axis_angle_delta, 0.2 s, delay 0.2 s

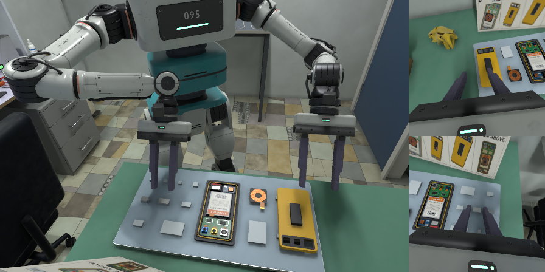R 466 -210 72, 48 -27 -83, -50 -86 -1, 36. L 627 140 92, 53 -31 -79, -51 -86 0, 62. Base. Camera 931 -235 585, -74 24 -62, 34 94 -6

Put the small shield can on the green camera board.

right position: -1.4 -5.0 -1.3; rotation: -0.96 -0.25 -0.12 0.7
left position: 0.0 0.0 0.0; rotation: 0.81 0.29 0.52 0.1
base: 0.0 0.0 0.0
